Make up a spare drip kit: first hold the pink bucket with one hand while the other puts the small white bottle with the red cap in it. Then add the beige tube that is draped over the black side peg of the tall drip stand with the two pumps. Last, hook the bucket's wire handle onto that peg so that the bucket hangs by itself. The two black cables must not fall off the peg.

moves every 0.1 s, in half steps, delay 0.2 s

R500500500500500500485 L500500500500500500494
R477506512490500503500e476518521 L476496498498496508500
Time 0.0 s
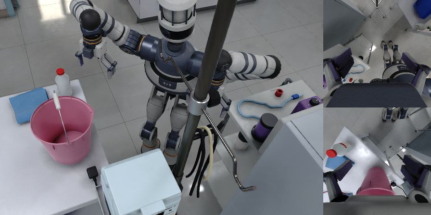C552 R454710455500600500593500463120e434681513 L558710416500600500407500536120e612681444

R438514530477500509470e443546553 L440492496496488521488
R409520542468500512500e427572576 L412488496497484530500e478502487
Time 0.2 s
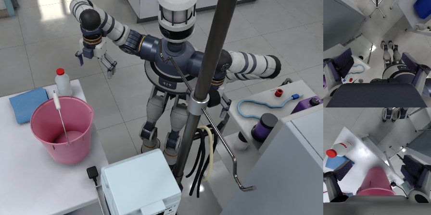C552 R454710455500600499593500463120e434681513 L557710416500600500407500536120e612681444

R401520545464500514472e432584582 L402486495496482533485e479512476
R404522543466500513500e442594574 L407488492495482535500e480518470
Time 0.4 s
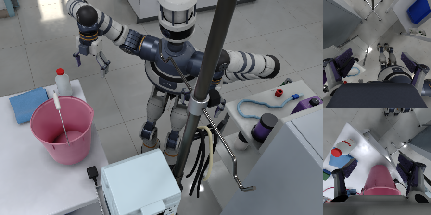C552 R446712459496599489593500463092e429685518 L550709415491600498405492531111e610681443

R404518543464498514481e451602571 L407486492494482536494e482516473
R407520543467500515500e463604564 L406488495495482535500e481516476
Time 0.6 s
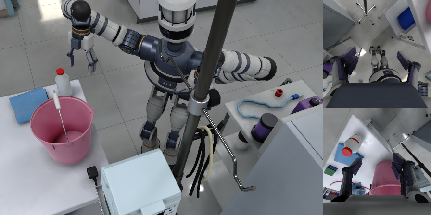C552 R434714464490596473593499463075e418699530 L537707414477597495405479524103e606682440

R411520541469500514500e476598561 L405486493495482535495e477516477
R432514534477500512500e489574548 L405486493495482535500e477512481
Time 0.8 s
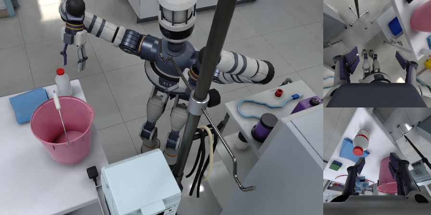C552 R427716468487592463593499464060e416705534 L530706414469595492406471520096e605683438

R462508518488500507500e496540525 L405484493495482535494e479506489
R485502506 L405484493494482536500e481500495
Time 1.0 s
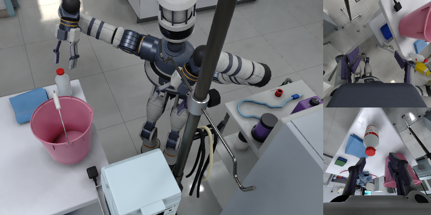C552 R418718472483587453593499464060e413716541 L520705413459590489409460514091e602685436

L407486492494482536494e480496498
L407486492494482536500e476496498
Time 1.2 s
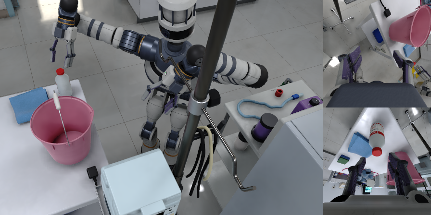C552 R415719474481585450593500464060e413721544 L508703413447583483415447508085e598685435

R500500500 L408484494494482536495
L408486494495482535500
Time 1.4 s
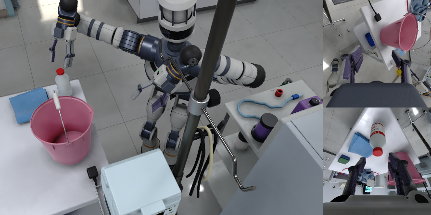C552 R414718474481585451593500464060e413721544 L501702412440578479420440505079e597684435

L406482495494482536494
L405482493494482536500e457488509
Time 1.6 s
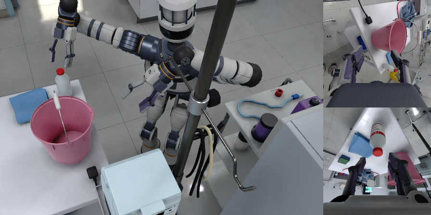C552 R414719474481585451593500464060e413721544 L491700412433570474428431501073e594684435

L408484494494482536495e453488511
L408484494494482536500e446484518
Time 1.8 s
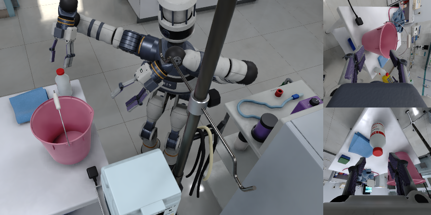C552 R415719474481585451593500464060e413721544 L482699411427561468436423498067e589682436

L408482494494482536494e437490516
L408484494494482536500e428504508
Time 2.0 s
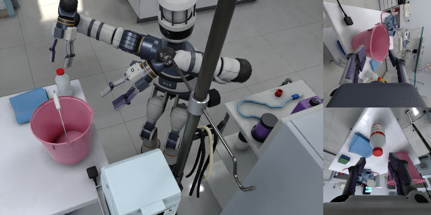C552 R414719474481585451593500464060e413721544 L472697410423552462446416495062e584681437

L408486494494482534495e420522499
L411484495494482534500e416536492
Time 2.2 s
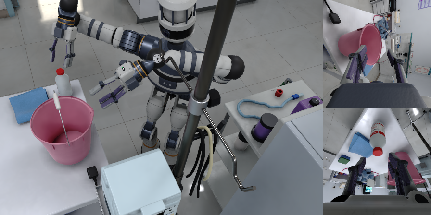C552 R415719474481585451593500464060e413721544 L463695410420541456457410493056e577680438

L414484493494482534500e415548490
L437486496493486527500e435544492
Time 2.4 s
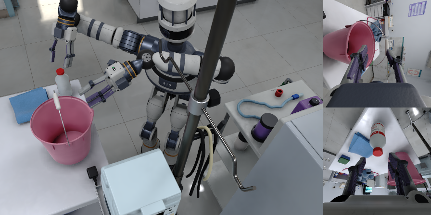C552 R415719474481585451593500464060e413721544 L453694409419532451468406492050e569682438

L464494498496492516500e463534492
L487494498e485516495
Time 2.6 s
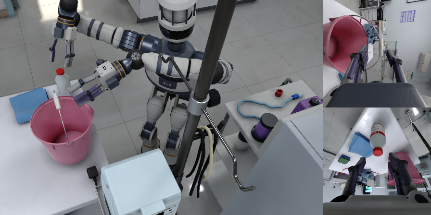C552 R414719474481585451593500464060e413721544 L445693408419523446478403492050e560686438

L497498499
L498500501499500503500
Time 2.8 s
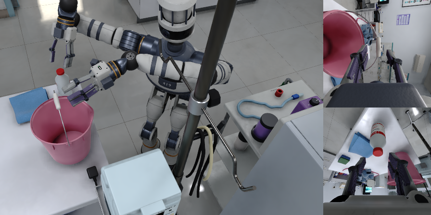C552 R414718474481585451593500464060e413721544 L442692408420518444483402493050e555691437

hold
hold
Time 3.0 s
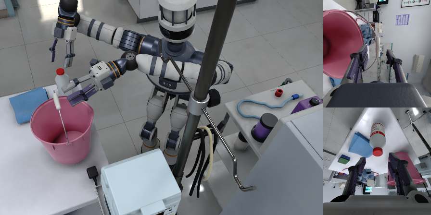C552 R415719474481585451593500464060e413721544 L442692408419518444483402493050e555691437

R500504500500500500495 L498500497500500500492
R499522494 L482502485
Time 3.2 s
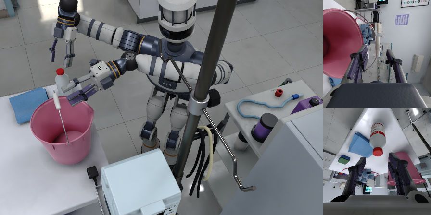C552 R414719474481585451593500464060e413721544 L442692408419517444484402493050e555691437

R497542488500500500490 L463506473500500500486
R495556484 L452508466
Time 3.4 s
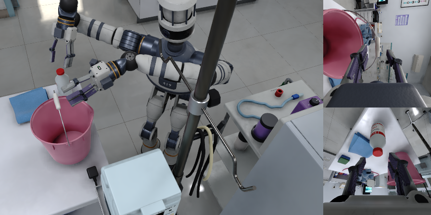C552 R415719474481585451593500464060e413721544 L441692408419517443484402493050e555691437

R494552485499500498500 L455506466
R497532490 L472502480498500501500
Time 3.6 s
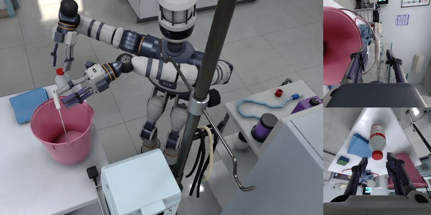C552 R414724472481585451593501464050e413723545 L437693404419518444484402493050e551693438

R501512497
hold
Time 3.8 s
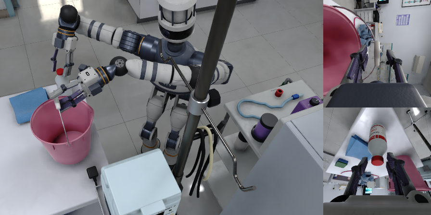C552 R413730470481585451593500464050e413726547 L432693401419518444483402492050e546695440

R500500500500500500460 L500500500500500500464
R499500498500500500460
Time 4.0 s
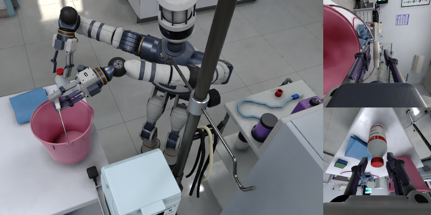C552 R414730470481585451593500464050e413726548 L432693401419517443484402493036e544696440

R500500500500500500460
R501500502500500500460
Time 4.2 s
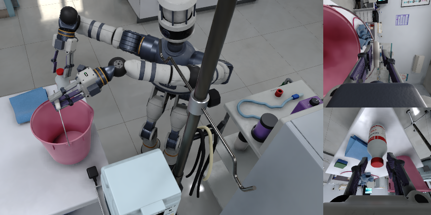C552 R414730470481585451593500464050e413726548 L432693401419517444484402493015e544696440

R501498502500500500467
hold
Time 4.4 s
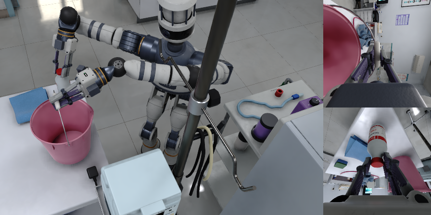C552 R414730470481585451593500464030e413726548 L431693401419517444484402493013e544696440

R500492496 L502498499500502500500
R500462481494494501500 L505490501500512500500
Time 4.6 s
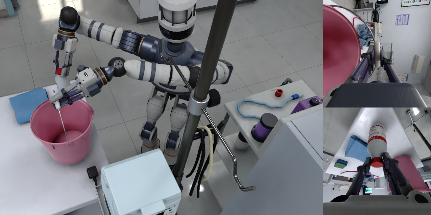C552 R414730470481585451593500464030e413726548 L431693401419517444484402493013e544696440

R503426466489490504500 L507482503500522500500
R507406456487488505500 L509480504500528500500
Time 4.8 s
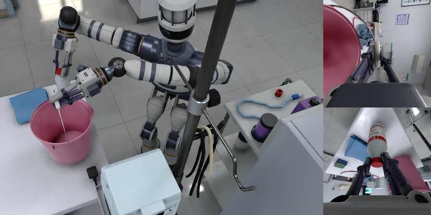C552 R413729470481585451593500464030e413726547 L432693401419517445483402493013e544696440

R506402455484486505500 L508482502500530500500
R504404456484486505500 L505486501500530500500
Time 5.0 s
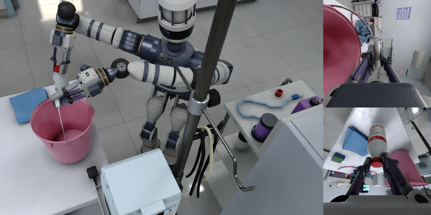C552 R414720466483583446595499468030e413722544 L432691401414518452483402495013e547696438

R504404460484486505500 L504490502499530503500
R506402464484486505500 L504492500499530503500
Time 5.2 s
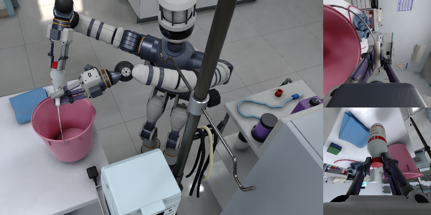C552 R414710461485580442596499474030e413716539 L433689402409518462482402496013e549697436

R504400467482484506500 L506494499499530503500
R504400475481484504500e517456462 L504494500498530501500
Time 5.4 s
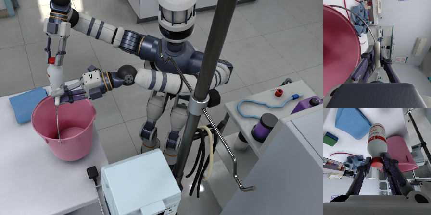C552 R415700457487577437598499479030e414711535 L434688402406517472482402498013e550700433

R503400477483484503500 L504496500498530501500
R507408473485484502500 L504498500501528502500
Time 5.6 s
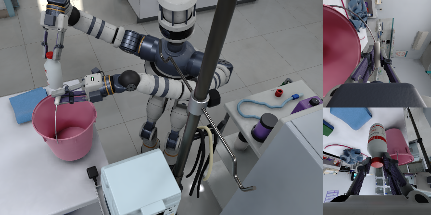C552 R415690454490573433599499485030e416705531 L434688402403517482483402500013e550704431

R510418466488484503500 L507498500500526504500
R516440453490484503500 L510498501501522509500
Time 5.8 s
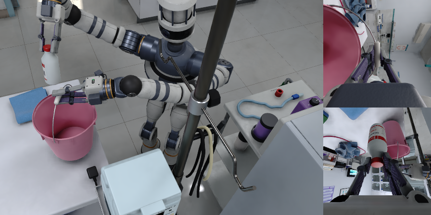C552 R415680451495570429600499492030e418700526 L435687402402517493483402502013e547707431

R523458437492482502500 L515500498502518515500
R529480420498482501500 L524500493506512522500
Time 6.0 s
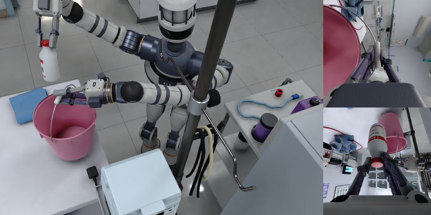C552 R417672448499567426600499498030e422694522 L436687402401515502485401503013e544708433

R535494410501484502500 L530502492508508525500
R535502407503484501500 L531502493508508525500
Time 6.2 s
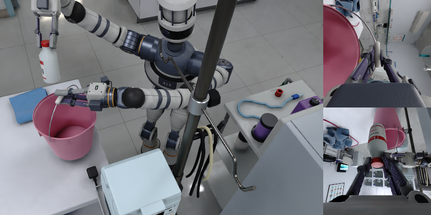C552 R420668438506567426600499507030e428688513 L438687401401507508493400502013e546713429

R530504417501486502500 L527502495507506524500
R520504444501490502500 L518502499505504516500
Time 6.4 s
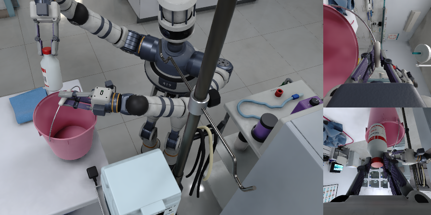C552 R424668429510568427599500513030e433685506 L441688400401497510503400499013e551720425

R510502473 L511500498502502508500
R503498493 L504498502
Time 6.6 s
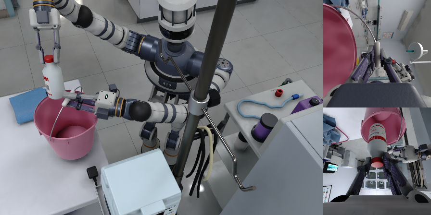C552 R426669423512568428599500517030e436684502 L443688400401492511508400497013e552722424

L499500503
R499500498 L500502500501500502500
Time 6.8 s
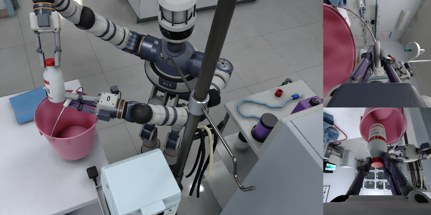C552 R427669421512568428598500517030e439683499 L444688400401490512510401497013e553724423

L500500500
hold
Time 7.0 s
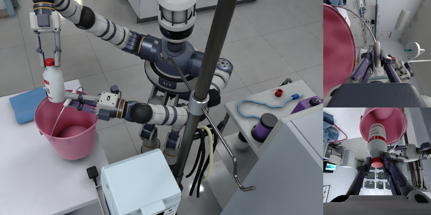C552 R427669421512568428599500517030e439683499 L444688400401489512510401497013e553725423

R501498502
hold
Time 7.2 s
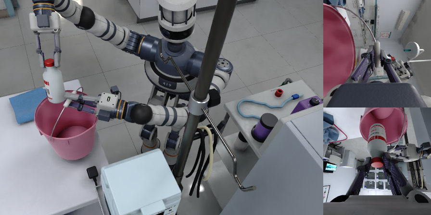C552 R426669421512568428599500517030e439683499 L444688400401489512511401496013e553725423

R502520496502496499500
R504558486507492496500e460542498
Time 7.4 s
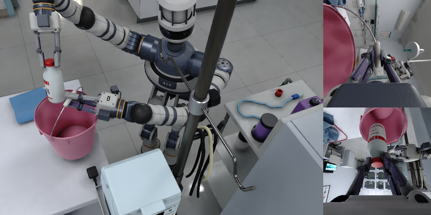C552 R427669421512568428599500517030e439683499 L444688400401489512511401496013e553725423

R504588479511490496500
R505596476511488496500
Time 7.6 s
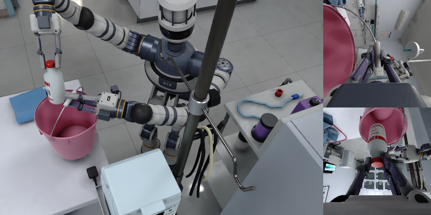C552 R427672420514569429598500519030e437684499 L444688400401489512511401496013e553725423

R508596479511488496500
R511598484514490496500
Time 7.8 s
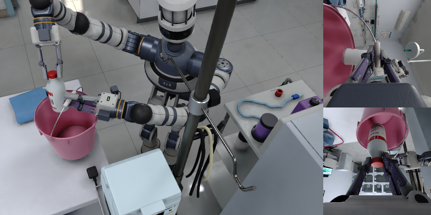C552 R427682417517572432598498522030e432690499 L444688400401489512510401496013e553725423

R514598485515492498500e473550497
R517598485513496499500e474550495
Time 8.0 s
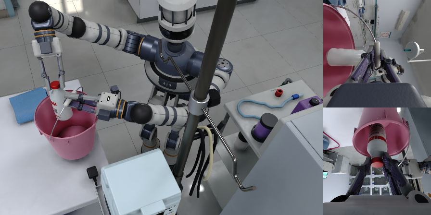C552 R428692415520574436597495526030e428695499 L444688400401489512510401496013e553725423

R520598486513498499500
R521594488513498499500
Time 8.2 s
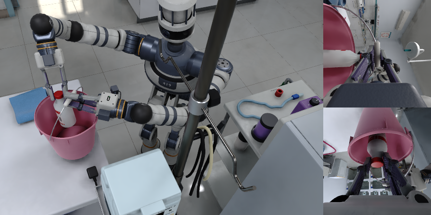C552 R430702413522577440596494527030e425700499 L444688400401489512510401497013e553725423

R517578493512498500500
R508548498
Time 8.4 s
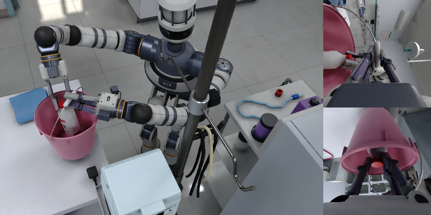C552 R432715411522580445596492527030e421707499 L444688400401489512510401496013e553725423

R503522501504500500519
R501508502502500499500
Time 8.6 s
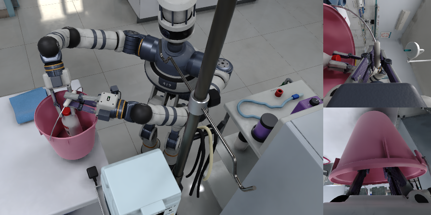C552 R433720411522582447596492527030e421709499 L444688400401489512510401496013e553725423

hold
hold
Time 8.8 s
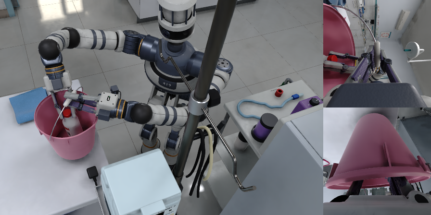C552 R434722411523582448596491527033e420710499 L444688400401489512510401497013e553725423

hold
hold
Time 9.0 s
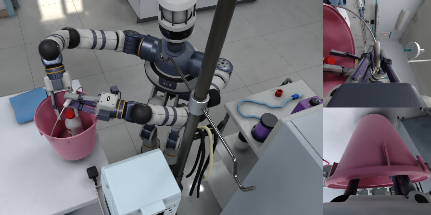C552 R434722411523582448596491527050e420710499 L444688400401489512510401497013e553725423

R497478507
R491440517
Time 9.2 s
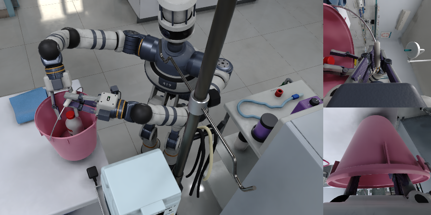C552 R434722411523582448596491527050e420710499 L444688400401489512510401497013e553725423

R488410526498500501500
R483406526496500500500e524458493
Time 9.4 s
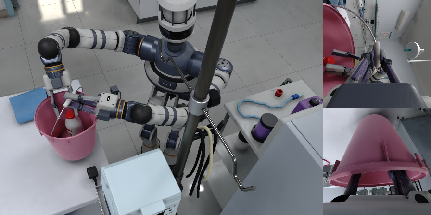C552 R433719412523582448596491528050e421709499 L444688400401489512510401497013e553725423

R476414521489498502500 L492502502498500492500
R463430513479496501500 L479508508494500478500
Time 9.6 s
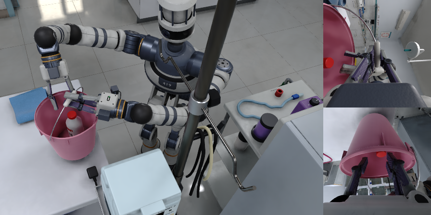C552 R432709414523582447596491528049e423704499 L444688400401489512510401497013e553725423

R454440509470496501500 L468508512489500469500
R450450506468496501500 L465508511488498468500
